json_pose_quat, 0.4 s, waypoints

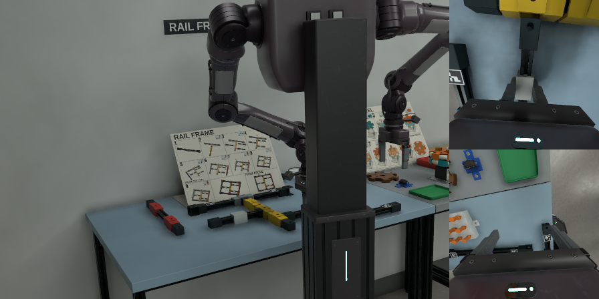R 298 -389 151, 0 0 -100, -99 -17 0, 110. L 261 -62 17, 0 0 -100, 97 25 0, 30. Base. Camera -1293 496 602, 96 -17 -21, -19 -98 -6
{"right": {"position": [0.298, -0.389, 0.151], "rotation": [0.000, -0.764, 0.645, 0.002], "gripper": 0.110}, "left": {"position": [0.261, -0.062, 0.017], "rotation": [0.001, 0.612, 0.791, -0.002], "gripper": 0.030}, "base": [0.000, 0.000, 0.000]}

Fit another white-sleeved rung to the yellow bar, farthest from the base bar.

{"right": {"position": [0.298, -0.388, 0.151], "rotation": [0.000, -0.766, 0.643, -0.003]}, "left": {"position": [0.260, -0.057, 0.016], "rotation": [0.000, 0.611, 0.791, -0.001], "gripper": 0.029}}
